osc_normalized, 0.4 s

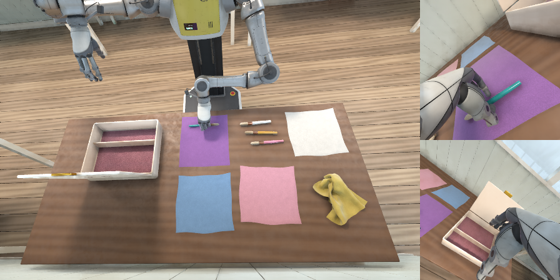R 497 -383 415, 0 0 -100, 100 0 0, 104, tips 9 -10 133, 25 112 135, 7 113 135, -11 113 131. L 560 -10 9, 0 0 -100, -100 0 0, 10, tips 17 -32 122, 18 -70 124, 7 -47 80, -11 -43 71. Base. Camera 1143 103 999, -44 -7 -89, 1 100 -9

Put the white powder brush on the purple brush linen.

[0.000, 0.000, 0.000, 0.000, 0.000, 0.000, -1.00, 0.000, 0.000, 0.000, 0.000, 0.000, 0.000, 0.000, 0.000, 0.000, 0.000, 0.000, 0.000, 0.000, 0.073, 0.186, -0.015, -0.002, 0.013, 0.76, 0.001, 0.014, -0.001, 0.002, -0.014, 0.001, 0.000, 0.000, 0.000, 0.000, 0.000, 0.000, 0.000, 0.000, 0.000]
